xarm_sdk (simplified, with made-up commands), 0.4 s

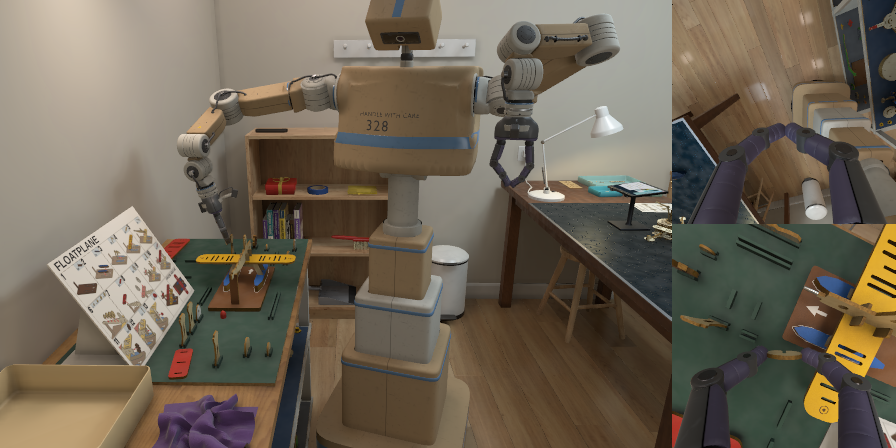R 236 -520 125, -16 23 -96, 78 63 2, 33, tips 0 -25 146, 0 25 146. L 347 320 392, 0 0 -100, 0 -100 0, 0, tips 0 9 145, 0 -5 146. Base. Camera 1557 320 667, -90 -32 -31, -33 94 -1
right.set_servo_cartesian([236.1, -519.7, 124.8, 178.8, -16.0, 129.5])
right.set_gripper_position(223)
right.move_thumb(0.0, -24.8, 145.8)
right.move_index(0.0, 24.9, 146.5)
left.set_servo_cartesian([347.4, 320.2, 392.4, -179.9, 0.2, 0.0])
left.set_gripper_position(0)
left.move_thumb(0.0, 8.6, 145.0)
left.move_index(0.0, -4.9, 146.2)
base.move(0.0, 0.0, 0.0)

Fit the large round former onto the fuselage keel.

right.set_servo_cartesian([297.2, -480.1, 140.4, 180.3, -14.8, 157.6])
right.set_gripper_position(125)
right.move_thumb(0.0, -14.3, 142.8)
right.move_index(0.0, 9.7, 141.8)
left.set_servo_cartesian([347.3, 320.3, 392.5, -179.9, 0.1, 0.0])
left.set_gripper_position(1)
left.move_thumb(0.0, 6.3, 144.1)
left.move_index(0.0, -0.8, 144.1)
base.move(-0.1, 0.0, 0.0)
